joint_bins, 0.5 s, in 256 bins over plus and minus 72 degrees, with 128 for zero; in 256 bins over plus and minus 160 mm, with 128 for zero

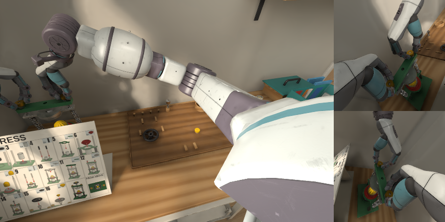R joints 91 45 -50 103 58 -82 29, 798 -195 297, -1 0 -100, 96 29 -1, 19, tips 20 38 153, 35 76 155, 10 79 154. L joints 99 13 -51 68 72 -79 -20, 885 -74 298, 0 1 -100, -44 90 1, 20, tips 22 -34 153, 33 -75 154, 9 -74 155. Torso joints 454. Base. Head -52 42. Camera 182 -66 638, 46 -59 -66, -79 -62 0

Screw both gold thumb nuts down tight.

131 115 123 129 96 87 194 46 125 110 134 130 138 131 128 136 131 142 111 126 81 158 99 43 47 126 145 133 129 118 131 129 118 132 128 128 128 128 128 128
